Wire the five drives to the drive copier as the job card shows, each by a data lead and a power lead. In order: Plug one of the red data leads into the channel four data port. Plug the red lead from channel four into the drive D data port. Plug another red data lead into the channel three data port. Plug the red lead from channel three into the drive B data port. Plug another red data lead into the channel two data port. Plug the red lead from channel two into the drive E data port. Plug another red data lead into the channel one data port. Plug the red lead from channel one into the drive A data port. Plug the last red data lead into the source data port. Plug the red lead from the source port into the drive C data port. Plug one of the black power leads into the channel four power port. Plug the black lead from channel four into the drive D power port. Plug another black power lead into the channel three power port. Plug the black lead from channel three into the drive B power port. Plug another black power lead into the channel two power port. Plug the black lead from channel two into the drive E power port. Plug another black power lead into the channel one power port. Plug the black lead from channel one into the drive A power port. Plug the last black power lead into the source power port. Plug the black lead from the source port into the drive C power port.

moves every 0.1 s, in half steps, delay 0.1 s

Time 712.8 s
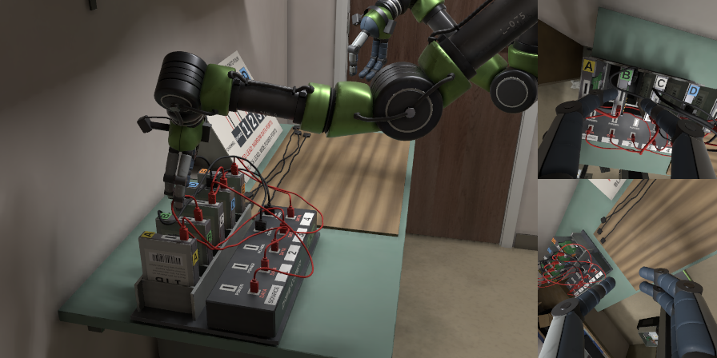C526 R556596591467592481571538560032t500475645i512524646m488524647e644601570 L461621488483598505513497599047t500527646i512479647m488447648e554573462

Lm500489499
Lm500490499
Lm500490499
Lm500492499
hold
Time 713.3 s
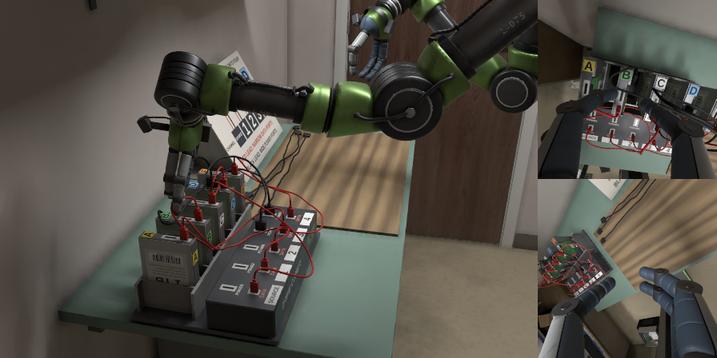C526 R556596591467592481571538560032t500475645i512524646m488524647e644601570 L460621488483598505513497599056t500527646i512479647m488430648e554573462

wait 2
L503492500499500499500
L504486501499500496500
L506480503499498496500
L506478503499498496500
L506476503499498496500
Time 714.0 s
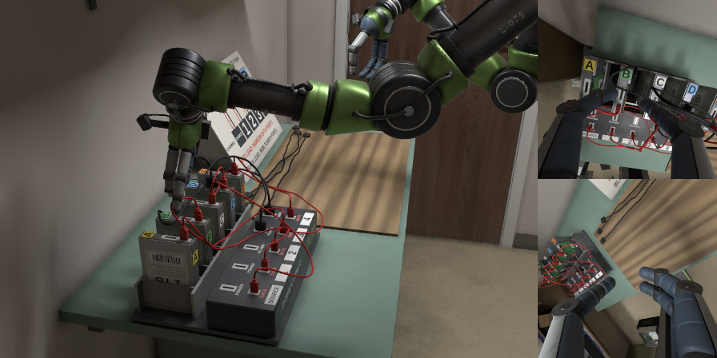C526 R556596591467592481571538560032t500475645i512524646m488524647e644601570 L461619488485599504513498599057t500527646i512479647m488426647e553572463

L506476503500498494500
L506476503500498494500
L506478503
L506478503499498496500
L506480503499498496500
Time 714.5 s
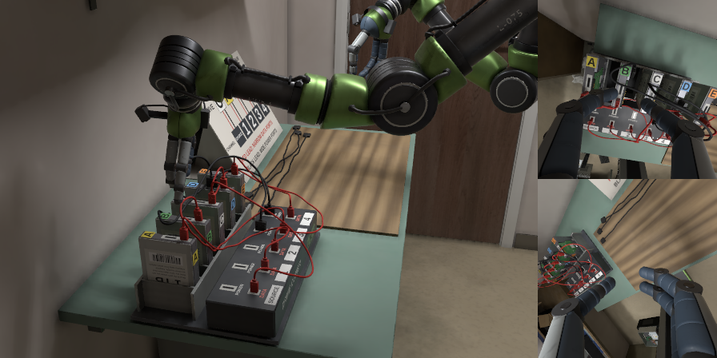C526 R556596591467592481571538560032t500475645i512524646m488524647e644601570 L462615489488599504511498599058t500527646i512479647m488426647e552571463

L506484503
hold
hold
hold
hold
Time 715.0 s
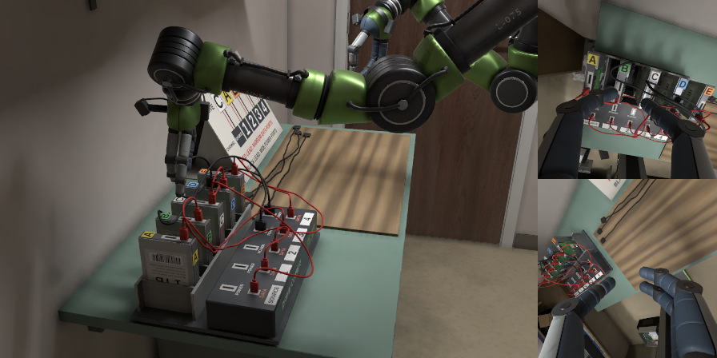C526 R556596591467592481571538560032t500475645i512524646m488524647e644601570 L462613489490599503510498599058t500527646i512479647m488426647e552570464

Lt500492500i500503500m500504500
Lm500516504
Lm500532506
Lm500532504
Lm500530501
Lm500522498
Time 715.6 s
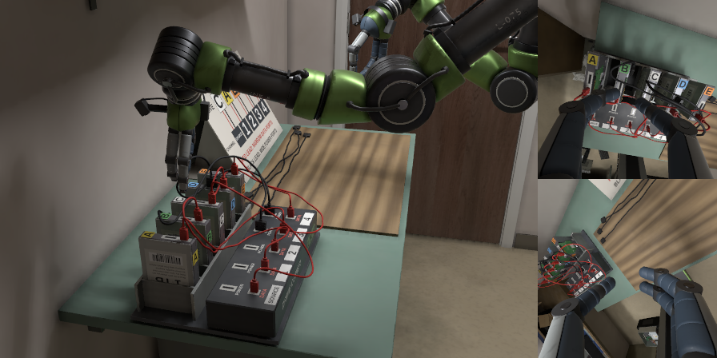C526 R556596591467592481571538560032t500475645i512524646m488524647e644601570 L462613489490599503510498599032t500519646i512482647m488458653e552570464

Lm500517496
Lm500512496
Lm500508496
hold
hold
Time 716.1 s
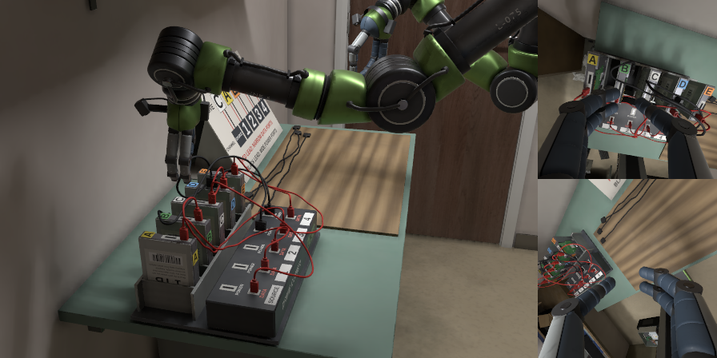C526 R556596591467592481571538560032t500475645i512524646m488524647e644601570 L462613489490599503510498599021t500519645i512482647m488481647e552570464

L501498501499484499500
L501500504497468497500
L502500507496456496500
L503502508494452494500
L502500507494452494500
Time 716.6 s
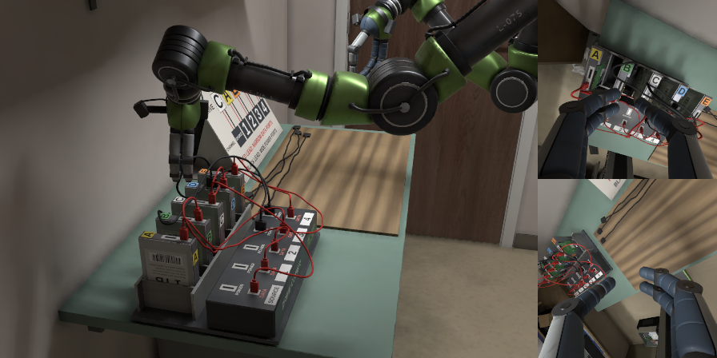C526 R556596591467592481571538560032t500475645i512524646m488524647e644601570 L462613490492600499490500599020t500519645i512482647m488482647e553572465

L502500507496452496500
L502500507496452496500
L503502508494452497500
L502502507493452496500
L502500507493452496500
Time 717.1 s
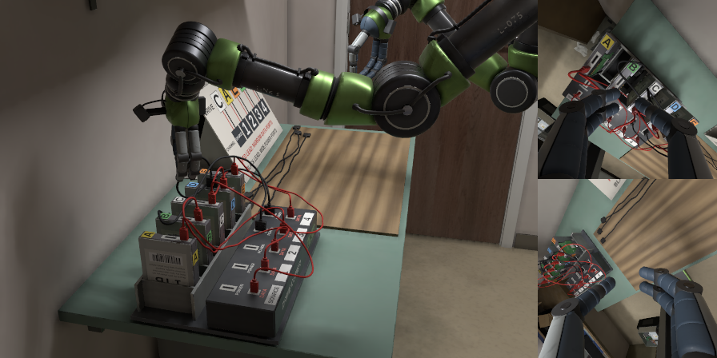C526 R556596591467592481571538560032t500475645i512524646m488524647e644601570 L462614491497600494461504592020t500519645i512482647m488482647e555573467

L500500508496452496500
L500500508496452496500
L502500507496452496500
L502500507493452496500
L502500507494452497500
